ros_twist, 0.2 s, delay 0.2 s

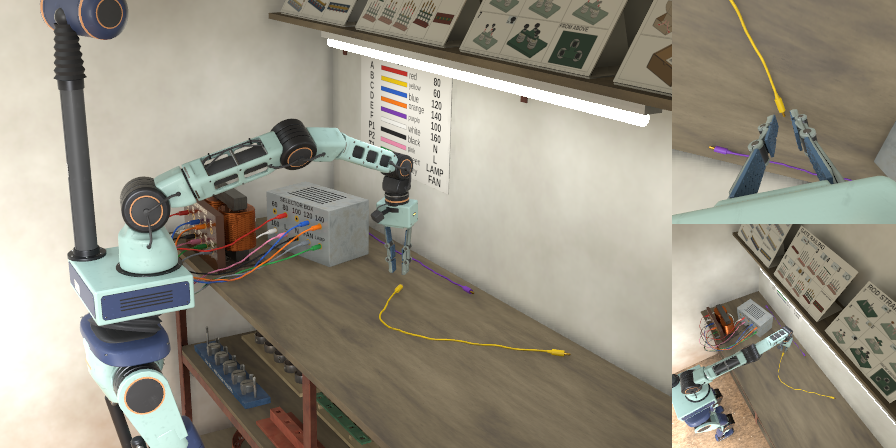R 714 31 71, 7 4 -100, -58 81 -1, 24. Base. Camera -510 -1988 966, 43 84 -31, 89 -46 -1

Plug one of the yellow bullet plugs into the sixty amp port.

twist: {linear: {x: -0.018, y: -0.030, z: -0.076}, angular: {x: 0.00, y: 0.01, z: 0.12}}
gripper: {position: 0.024}
cmd_vel: {linear: {x: 0.000, y: 0.000}, angular: {z: 0.00}}
